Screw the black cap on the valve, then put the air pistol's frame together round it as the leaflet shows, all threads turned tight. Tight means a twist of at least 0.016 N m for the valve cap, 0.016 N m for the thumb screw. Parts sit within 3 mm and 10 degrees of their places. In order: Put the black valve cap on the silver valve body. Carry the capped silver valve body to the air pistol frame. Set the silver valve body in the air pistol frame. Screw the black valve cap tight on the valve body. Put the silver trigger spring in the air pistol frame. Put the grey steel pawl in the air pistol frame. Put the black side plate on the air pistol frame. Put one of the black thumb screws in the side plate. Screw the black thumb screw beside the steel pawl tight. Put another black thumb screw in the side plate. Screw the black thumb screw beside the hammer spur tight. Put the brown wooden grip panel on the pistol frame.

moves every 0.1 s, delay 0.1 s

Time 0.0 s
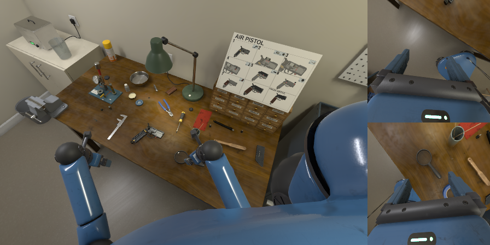C557 R514690330482593533578493562094e557650239 L405683320492596525598512485094e441652236 E480556

hold
L499502497499504502500
L497506493497511505500
L495510490495519507500
L493513488493526510500
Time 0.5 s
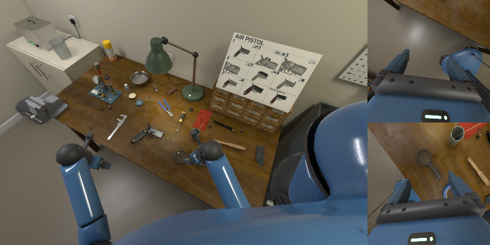C557 R514690330482593533578493562094e557650239 L403686317489597522593517468094e441652235 E480556

L493513486491531512500
L493513486489534512500
L493513487487536512500
L494512488487536512460
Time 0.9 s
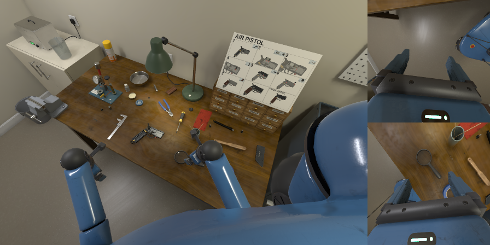C557 R514690330482593533578493562094e557650239 L400692311481597514561523424094e443653232 E480556

L495511488486536510460
L494511489485536509460
L494510489484536509463
L495510489483536508500
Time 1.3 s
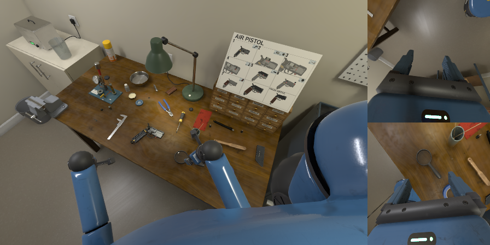C557 R514690330482593533578493562094e557650239 L397697306472596505508508401060e444653230 E480556

L495510490482536506500
L495510490481535506500
L495509490481535505500
L495510490480535504500
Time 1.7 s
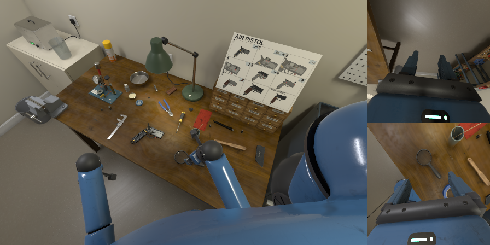C557 R514690330482593533578493562094e557650239 L395701302463593496456479413052e444653229 E480556

L495510490479534503500
L495510490478534502500
L494509490478533501500
L494509490477533501500
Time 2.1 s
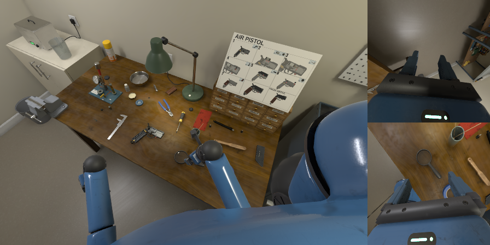C557 R514690330482593533578493562094e557650239 L393706297456589487422455457052e444653229 E480556

L495510490476532500500
L495511489475532498500
L494511489475531497500
L494511489474530497500
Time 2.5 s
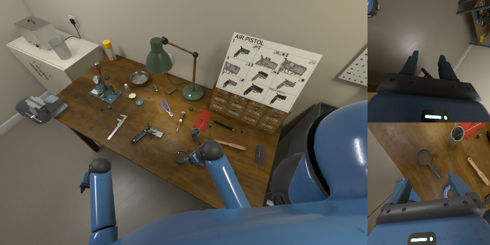C557 R514690330482593533578493562094e557650239 L390711293449583478414451517052e444653230 E480556

L494511488474530496500
L494512487473529495500
L494513487474527495500
L493512488476524495500
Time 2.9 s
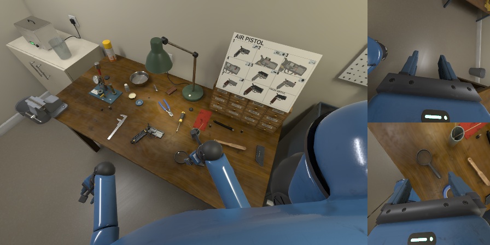C557 R514690330482593533578493562094e557650239 L387716287442576470431475568052e444653230 E480556

L493512488479520495500
L494511488482516496500
L496508491488511497500
hold
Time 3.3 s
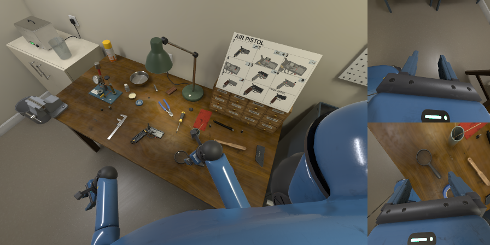C557 R514690330482593533578493562094e557650239 L385721282439571465450500587052e444653231 E480556

hold
hold
B501502498
B504506494
B508512488
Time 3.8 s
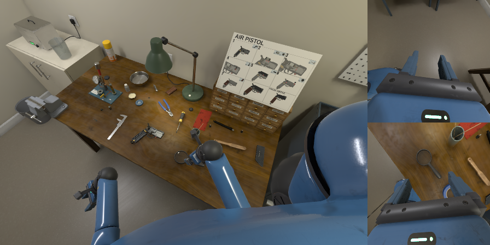C557 R514690330482592533578493562094e556650239 L384721282438571465451500587052e443653231 E480556

B513519482
B517525477
B521530472
B524534466
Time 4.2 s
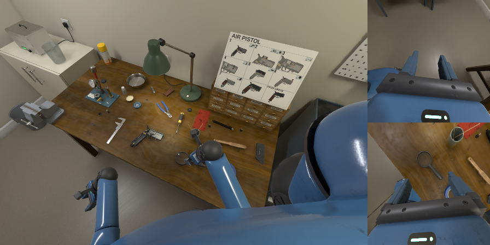C557 R514690331482592533578493562094e556650239 L384721282438571465451500587052e442653231 E480556

B527539461
B530543457
B534546454
B536549451
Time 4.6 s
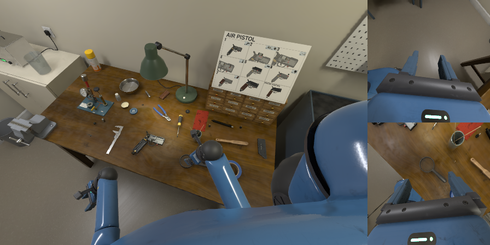C557 R514690331482592533578493562094e553650239 L384721283438571465450500587052e440653233 E480556

B538552448
B539555445
B541556444
B542557444
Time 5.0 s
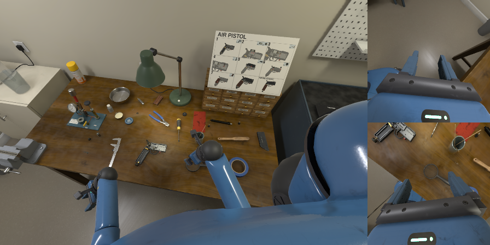C557 R514690330482592533578493562094e554650239 L385721282439571465450500587052e440653233 E480556

B542556443
B541556443
B540555445
B538553447
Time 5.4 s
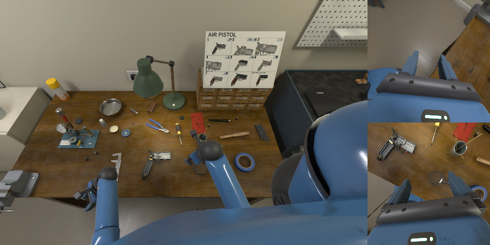C557 R515690330482593533578493562094e554650239 L385721282439571465450500587052e440653233 E480556

B537551449
B535549451
B532545455
B529541459
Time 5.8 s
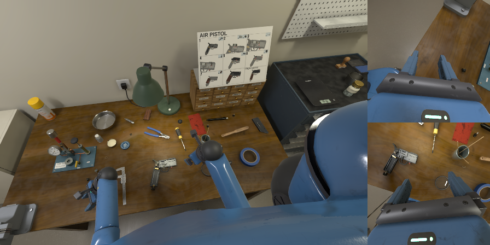C557 R515690330482593533578493562094e555650239 L385721282439571465450500587052e441653233 E480556

B526537463
B523533468
B519528473
B515522478
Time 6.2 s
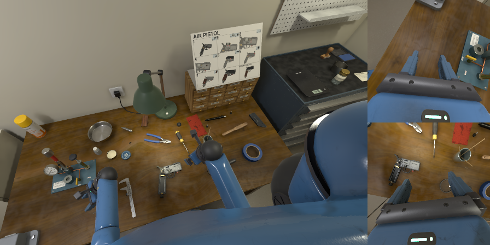C557 R515690330482593533578493562094e556650238 L385721282439571465450500587052e443653232 E480556

B511516484
B507510490
hold
hold
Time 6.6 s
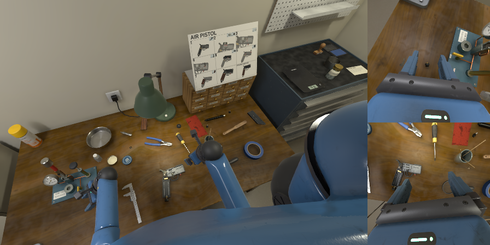C557 R515690330482593533578493562094e558650239 L385721282439571465450500587052e445653231 E480556

hold
hold
hold
hold
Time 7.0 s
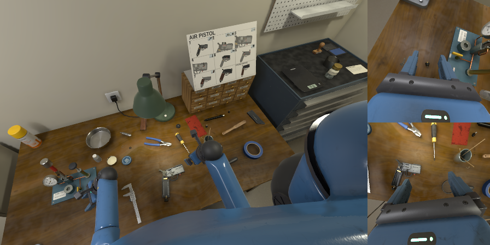C557 R514690330482592533578493562094e556650239 L384721282438571465450500587052e443653231 E480556

hold
hold
hold
hold
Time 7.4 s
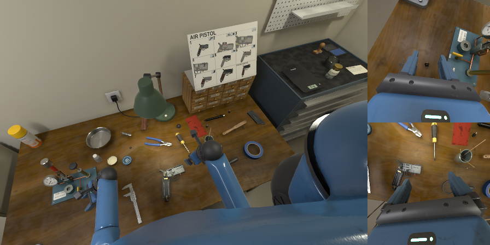C557 R515690330482593533578493562094e558650239 L385721282439571465450500587052e444653231 E480556

E507501
E528505
E560510
E592515
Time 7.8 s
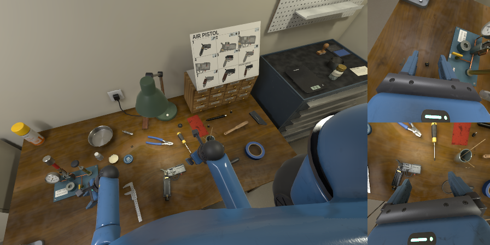C557 R518690330483593534580493559094e557650237 L387721287437571467454500589052e444653233 E482556

E613518
E617519
E603517
E572512
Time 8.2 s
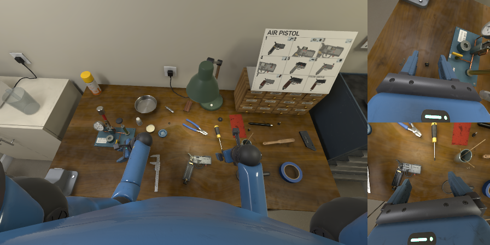C561 R558688314499593538598493519094e554648213 L421720331429571497496500600052e450651258 E507561

hold
hold
hold
hold
